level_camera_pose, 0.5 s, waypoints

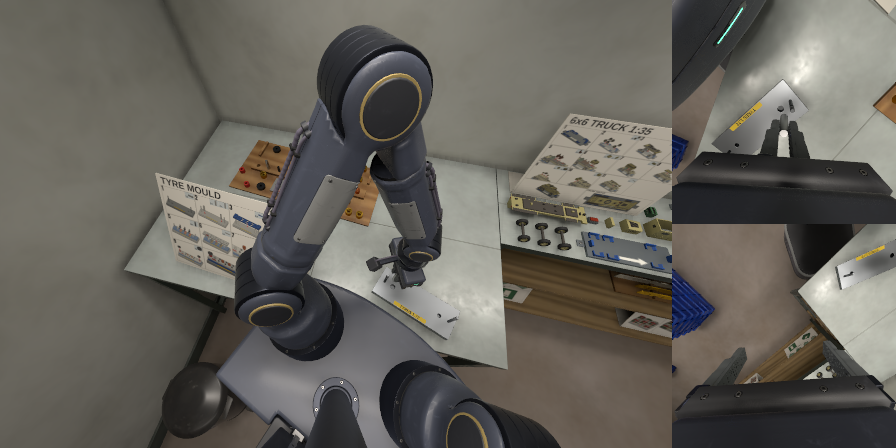R 558 417 -12, 0 100 0, -62 0 78, 110. L 162 671 212, -1 100 1, -18 -1 98, 13. Base. Head 35 61. Camera 1575, 0 88 48, 100 0 0
R639604247500600500438500578110 L540668303499600501482499598013 B500500500 E500500

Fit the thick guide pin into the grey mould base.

L542678301500600500482500598000 E499499
